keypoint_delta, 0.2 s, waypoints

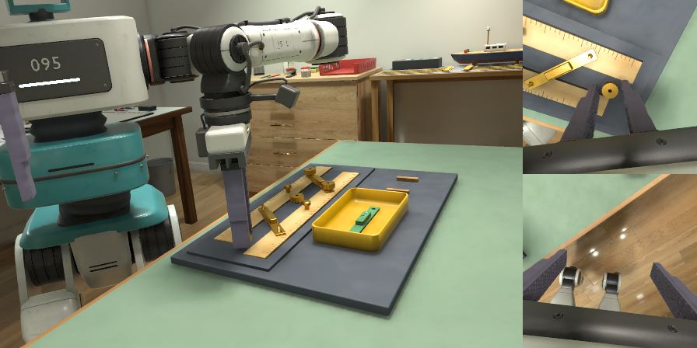R -346 137 446, 0 100 0, -96 0 -29, 128. L -54 270 586, 0 100 0, -3 0 -100, 34. Base. Camera 307, -3 30 95, 100 10 0

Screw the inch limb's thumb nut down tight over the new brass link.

L500500500501500534499500466 B500500500
